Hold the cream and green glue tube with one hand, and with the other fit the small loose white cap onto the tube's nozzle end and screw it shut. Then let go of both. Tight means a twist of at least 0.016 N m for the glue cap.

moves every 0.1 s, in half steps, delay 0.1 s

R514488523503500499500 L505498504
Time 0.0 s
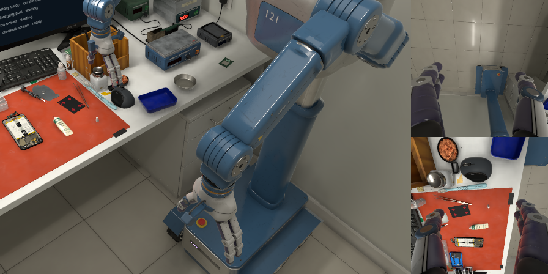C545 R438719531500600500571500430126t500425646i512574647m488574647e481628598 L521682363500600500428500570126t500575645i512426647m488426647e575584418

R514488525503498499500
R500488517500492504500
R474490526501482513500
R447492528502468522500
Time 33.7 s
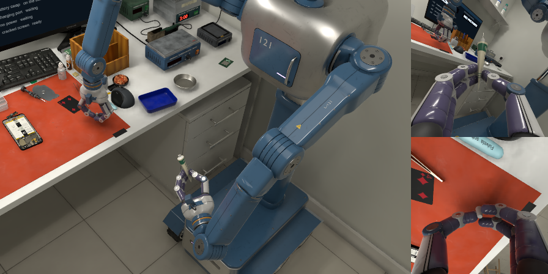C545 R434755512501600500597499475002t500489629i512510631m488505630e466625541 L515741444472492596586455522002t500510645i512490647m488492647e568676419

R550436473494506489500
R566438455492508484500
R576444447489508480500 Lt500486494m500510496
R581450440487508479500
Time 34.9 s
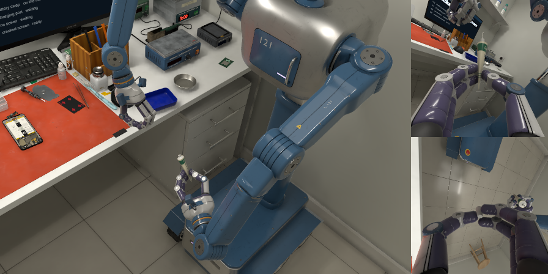C545 R479723472537589474582455464002t500489629i512510631m488505630e481599525 L515741444472492596586455522002t500510645i512490647m488493647e568676419

R579462433486508477500
R577476434489506480500
R568496444490504483500
R553516459492502488500
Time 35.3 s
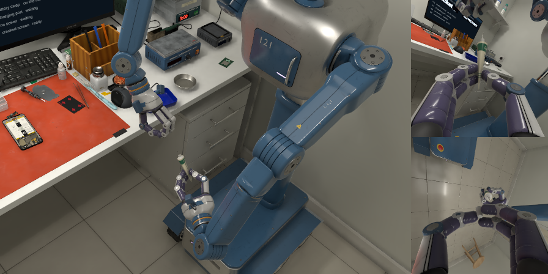C545 R495716457548581466572441463002t500489629i512510631m488505630e492595510 L515741444472492596586455522002t500510645i512490647m488493647e568676419

R537526474
R523524486
R515516495
hold
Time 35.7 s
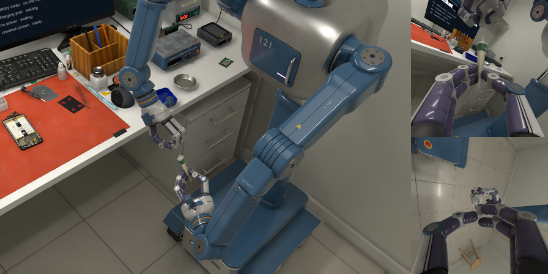C545 R502721452551578464570438464002t500489629i512510631m488505630e497599499 L515741444472492596586455522002t500510645i512490647m488493647e568676419

R506502502498502499500t500503499i500493497
hold
hold
hold
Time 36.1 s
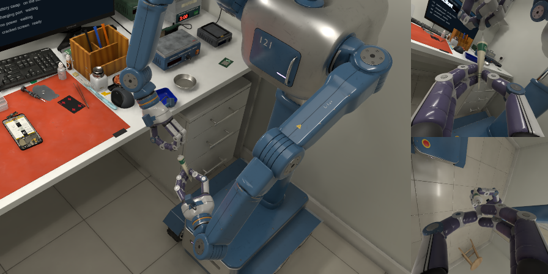C545 R502721452551578463569437464002t500489630i512510632m488505630e497600499 L515741444472492596586455522002t500510645i512490647m488493647e568676419

R506500502503506499500t500504497i500493495m500499499
R507504503506512496500
R511508500503510497500t500505497i500492495m500498499
R514512497
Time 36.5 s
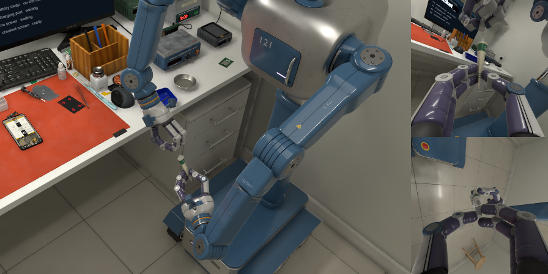C545 R503722452550578462566437459002t500489630i512510632m488504629e497600498 L515741444472492596586455522002t500510645i512490647m488493647e568676419

R512514496
R512512496500500500500
R512510498
R509508499
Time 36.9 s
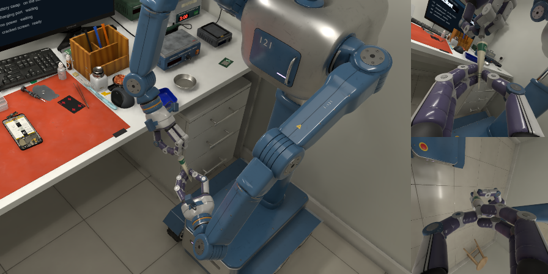C545 R505725450550578462566437458001t500489630i512510632m488503628e498602495 L515741444472492596586455522002t500510645i512490647m488493647e568676419

R507506499
R507504499
R506502500
hold
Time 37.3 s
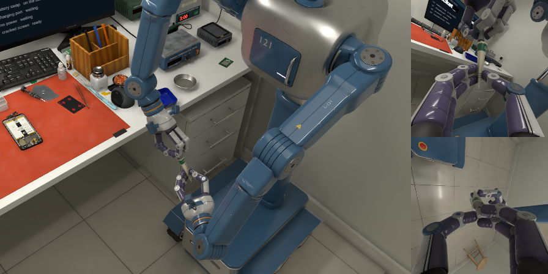C545 R505727450550578462566437458001t500489630i512510632m488503628e499603494 L515741444472492596586455522002t500510645i512490647m488493647e568676419

R506500502
hold
hold
hold
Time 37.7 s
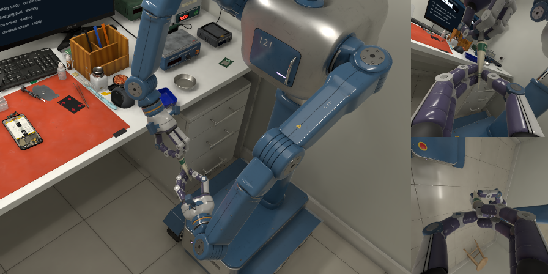C545 R506727450550578462566437458001t500489630i512510632m488503628e499604493 L515741444472492596586455522002t500510645i512490647m488493647e568676419

hold
hold
R506498502
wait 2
R506500502
R506502502
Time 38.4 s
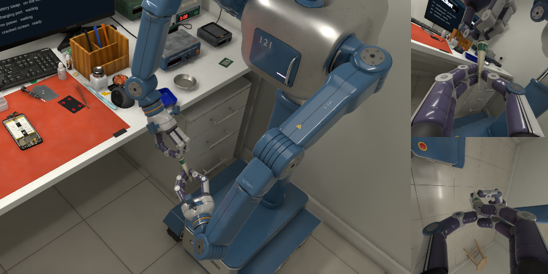C545 R506727450550578462566437458001t500489630i512510632m488503628e499603493 L515741444472492596586455522002t500510645i512490647m488493647e568676419

hold
R506500500
hold
hold
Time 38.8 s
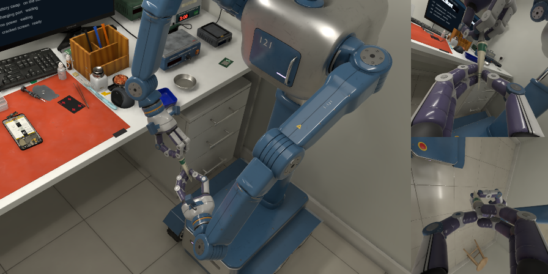C545 R506727450550578462566437458001t500489630i512510632m488503628e499604493 L515741444472492596586454522002t500510645i512490647m488493647e568676419

R505500504509520493500 L504492506497496503500
R505502504524542484500 L504492506494492504500
R505502504536564476500 L504492506491486505500
R505502504545580469500 L507494505491484507500
